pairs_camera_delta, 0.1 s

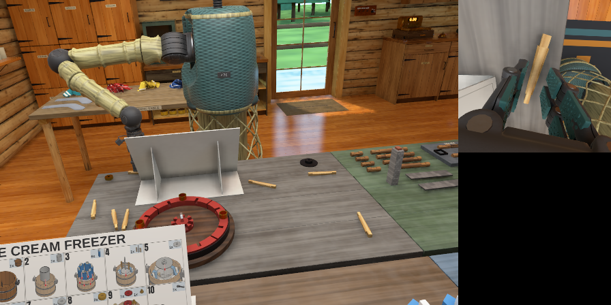R -397 59 1450, 5 90 43, 13 -43 89, 30. Base. Camera 696, -5 -90 -43

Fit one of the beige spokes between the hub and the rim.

position x=-1 y=+2 z=+1 | base forward=+0 left=+0 turn_left=+0.0
